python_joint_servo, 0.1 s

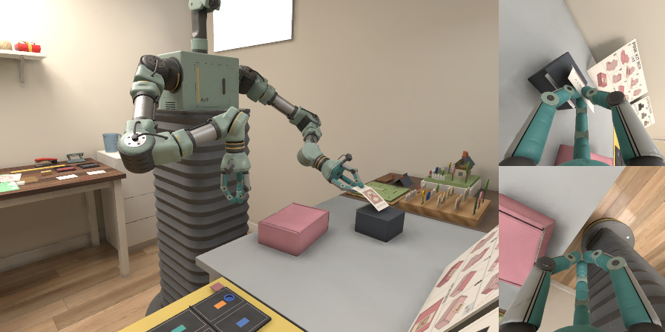R joints 45 32 -64 123 105 -134 -59, 379 -126 928, 3 2 -100, -100 -9 -4, 5, tips 0 -10 147, 9 5 147, -9 5 147. L joints 43 47 -81 104 -9 -62 -67, 603 239 937, 94 -6 -35, 34 -2 94, 0, tips 0 7 146, 6 -3 146, -4 -3 146. Torso joints 490. Base. Camera 1034 -722 1236, -69 69 -22, 70 71 1
right.servo_j([0.792, 0.563, -1.115, 2.142, 1.840, -2.341, -1.035])
right.gripper.move(0.005)
right.move_thumb(0.000, -0.010, 0.147)
right.move_index(0.009, 0.005, 0.147)
right.move_middle(-0.009, 0.005, 0.147)
left.servo_j([0.744, 0.827, -1.410, 1.809, -0.154, -1.078, -1.163])
left.gripper.move(0.000)
left.move_thumb(0.000, 0.007, 0.146)
left.move_index(0.006, -0.003, 0.146)
left.move_middle(-0.004, -0.003, 0.146)
torso.move(0.490)
base.move(0.000, 0.000, 0.000)

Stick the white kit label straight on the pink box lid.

right.servo_j([0.792, 0.562, -1.116, 2.143, 1.840, -2.342, -1.033])
right.move_thumb(0.000, -0.010, 0.146)
right.move_middle(-0.010, 0.005, 0.146)
left.servo_j([0.762, 0.885, -1.392, 1.952, -0.058, -1.163, -1.204])
left.gripper.move(0.034)
left.move_thumb(0.000, -0.018, 0.128)
left.move_index(-0.023, 0.013, 0.119)
left.move_middle(0.026, 0.015, 0.117)
